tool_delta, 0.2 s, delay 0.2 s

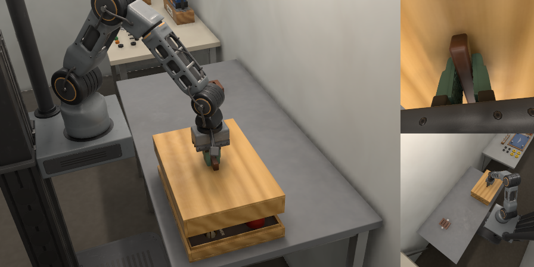R -21 759 1032, -1 100 0, -96 0 -28, 16. Base. Camera 1725, -4 55 84, 100 7 0

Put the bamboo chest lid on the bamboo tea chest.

R503499527500500500491
